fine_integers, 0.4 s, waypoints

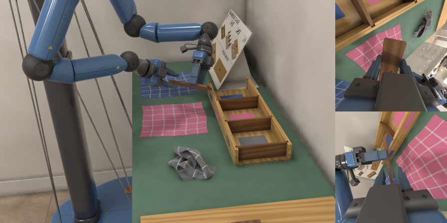R 337 -79 169, 72 39 -58, -32 -55 -77, 36. L 430 -52 135, -32 -52 -79, -43 -66 62, 53. Base. Camera 258 -1545 825, 3 88 -47, 100 -7 -7
33665,-7896,16877,-21513,8232,-7710,3606,42989,-5185,13520,23885,-7066,-2267,5310,0,0,0

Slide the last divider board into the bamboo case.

33663,-7875,16847,-21534,8225,-7708,3606,42728,-6792,13633,23703,-6387,-2356,4313,-7,-36,0
